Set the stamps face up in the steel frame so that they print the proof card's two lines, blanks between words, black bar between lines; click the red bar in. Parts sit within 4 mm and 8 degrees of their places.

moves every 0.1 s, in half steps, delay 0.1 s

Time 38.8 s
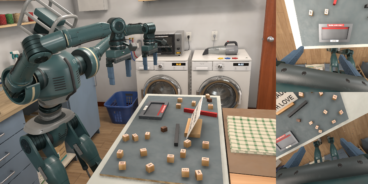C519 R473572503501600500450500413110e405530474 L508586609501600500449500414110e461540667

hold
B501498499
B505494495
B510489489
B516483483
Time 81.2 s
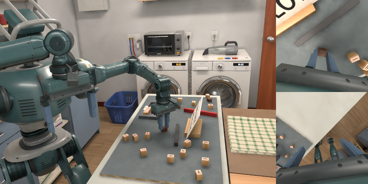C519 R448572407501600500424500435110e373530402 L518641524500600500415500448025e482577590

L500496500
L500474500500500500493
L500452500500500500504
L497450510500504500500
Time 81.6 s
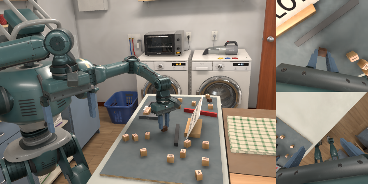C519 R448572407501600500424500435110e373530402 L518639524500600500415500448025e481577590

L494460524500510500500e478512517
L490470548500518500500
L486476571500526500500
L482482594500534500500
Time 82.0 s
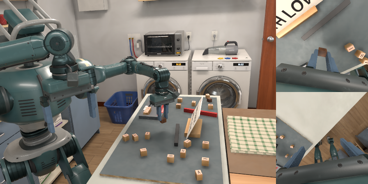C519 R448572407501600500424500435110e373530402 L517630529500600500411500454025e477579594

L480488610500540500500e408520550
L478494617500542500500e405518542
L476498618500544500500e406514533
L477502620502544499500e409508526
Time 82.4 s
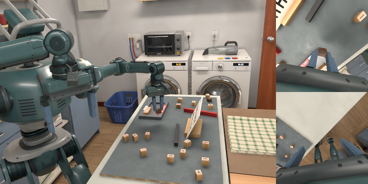C519 R448572407501600500424500435110e373530402 L513627551500600499402500479025e459582604

L478506617502544499500e415506519
L477512615500542500500e422500514
L478514607500540500500e431502509
L483514590502534499500
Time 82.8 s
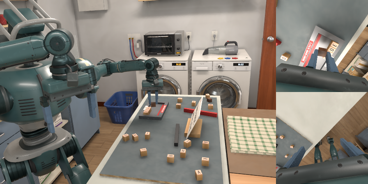C519 R448572407501600500424500435110e373530402 L508628576500600500400500510025e440583608

L487512567502526499500
L492508541500516500500
L497502520500508500500
L500500506
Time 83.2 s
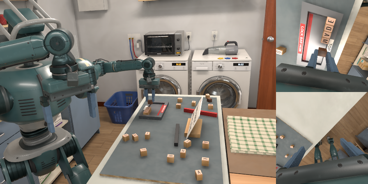C519 R448572407501600500424500435110e373530402 L505631591500600500404500528025e432583609

hold
hold
L498508488500498500500
L494516479
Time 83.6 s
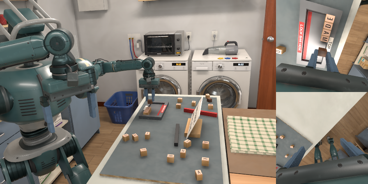C519 R448572407501600500424500435110e373530402 L505631591500600500404500529025e432583609

L495524481
L496528489
L498530494e499514498
L499526496e499514498
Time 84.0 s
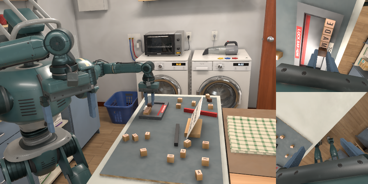C519 R448572407501600500424500435110e373530402 L504636588500600500404500529025e431584609

L499516496
L497508497
hold
L499502498500498500510
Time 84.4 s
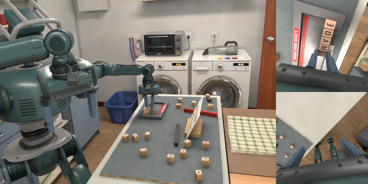C519 R448572407501600500424500435110e373530402 L504639587500600500404500529025e431586609

L499502498500498500506
L500500500500500500500
hold
L500496500
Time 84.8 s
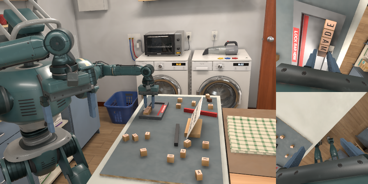C519 R448572407501600500424500435110e373530402 L504639587500600500404500528031e431586609

L500478500
L502462499
L511464500500502500500
L524478502500502500505
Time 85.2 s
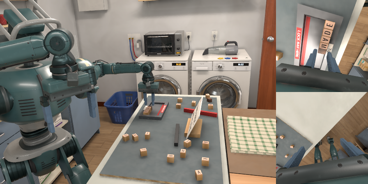C519 R448572407501600500424500435110e373530402 L504634587500600500404500528031e431584609

L549486505500504500500e546500498
L573486507500508500500
L595488507500510500500
L608492508500510500500
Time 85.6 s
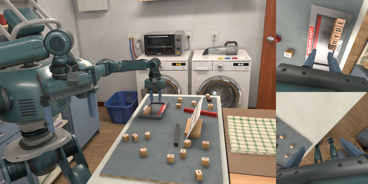C519 R448572407501600500424500435110e373530402 L515631588500600500405500532036e440583608

L612500509502510499500
L611504510502510499500
L591508508502510499500e583496464
L569508508
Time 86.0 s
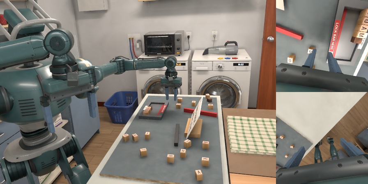C519 R448572407501600500424500435110e373530402 L538631589499600500408500539036e461580603

L541506506501504497500
L520502503
hold
L503500501
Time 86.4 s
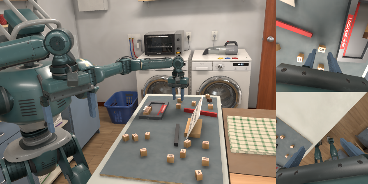C519 R448572407501600500424500435110e373530402 L545632590500600500409500542036e470579598

hold
hold
L498520501
L497536499
L497540499
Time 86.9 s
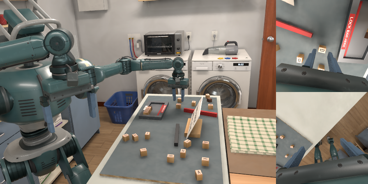C519 R448572407501600500424500435110e373530402 L545634590500600500409500542036e470580598

L500532500
L500520500
L500510500500500500483
L500504500
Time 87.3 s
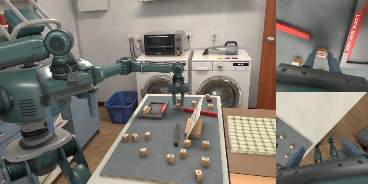C519 R448572407501600500424500435110e373530402 L545640590500600500409500542036e470580598

hold
hold
L500496500
L500476500
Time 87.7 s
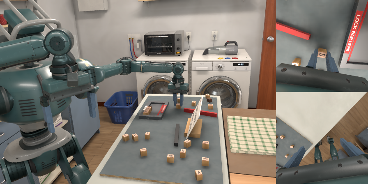C519 R448572407501600500424500435110e373530402 L545640590500600500409500542025e470580598

L500454500500498500493
L497450499500492500504
L492460501500482500500
L484474502500462500500e484508508
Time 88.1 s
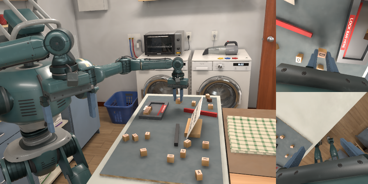C519 R448572407501600500424500435110e373530402 L545632590500600500408500538025e470579598

L475482503500442500500
L469490503500424500500
L463494505500412500500
L462498506500406500500e463510516
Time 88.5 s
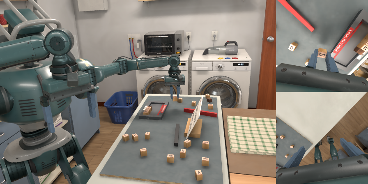C519 R448572407501600500424500435110e373530402 L540629591500600500400501494025e466580601

L459498505501402502500e463514514
L459498505499402503500
L459498505498404501500
L460500507500402500500
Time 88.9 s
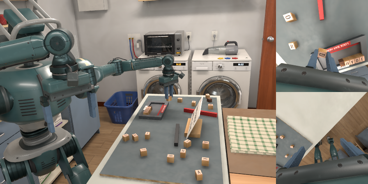C519 R448572407500600500424500435110e373530402 L531628592500600500427500431025e458582604

L462500506500404500500e463516510
L462502506500404500500e467516508
L461502504501404502500e463500510
L459504505501402502500e459486511
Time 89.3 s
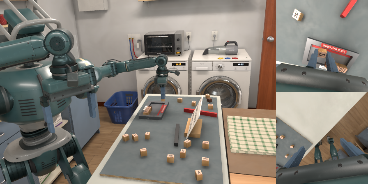C519 R448572407501600500424500435110e373530402 L523628594500600500488500401025e450585606

L459504505500404500500e459492509
L460506507500402500500e460504507
L462504506500402500500e461512504
L462506506500404500500e465512503
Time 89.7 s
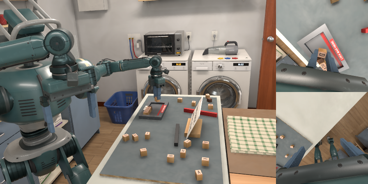C519 R448572407501600500424500435110e373530402 L514629595500600500555500416025e442583608

L465506505500412500500e468512501
L470506505500428500500e473500502
L478504504500446500500e474482504
L485502501501466502500e486478503
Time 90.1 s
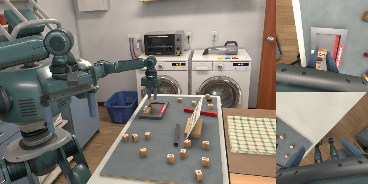C519 R448572407501600500424500435110e373530402 L508630596500600500591500459025e434585609

L494500500500482500500e492490501
hold
L500502500500498500500
hold
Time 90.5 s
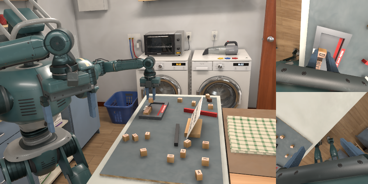C519 R448572407501600500424500435110e373530402 L506631596500600500596500471025e432583609

L500500500
L499500498
L496504489
L494512479
L495522481
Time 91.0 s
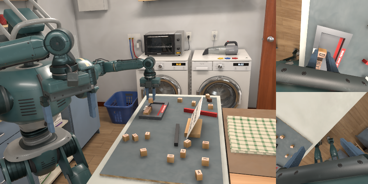C519 R448572407501600500424500435110e373530402 L506631595500600500596500471025e432583609

L498530488
L498530494
L499524496
L497516497
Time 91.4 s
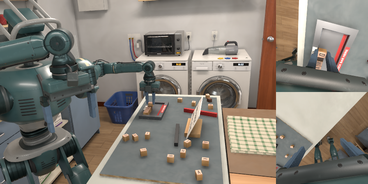C519 R448572407501600500424500435110e373530402 L505636592500600500596500471025e432584609

L497508497
L497504499
L497502499500500500510
L497502499500500500506
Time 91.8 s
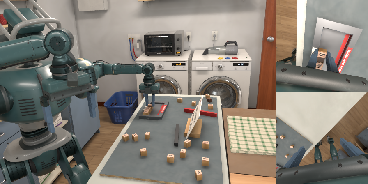C519 R448572407501600500424500435110e373530402 L505639592500600500596500471025e431585609

L500500500
hold
L502496499
L500478500
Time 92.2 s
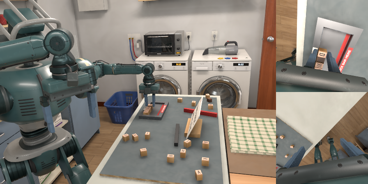C519 R448572407501600500424500435110e373530402 L505639591500600500596500471031e431585609

L501460502
L510464503
L522480509500504500505e523498500
L541488519501506502500e538502499
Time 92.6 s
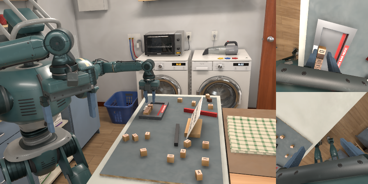C519 R447572407501600500424500435110e373530402 L505633592501600500596500471031e432583609

L562486528500510500500
L582486535500512500500
L595490543500514500500
L603496547502516499500
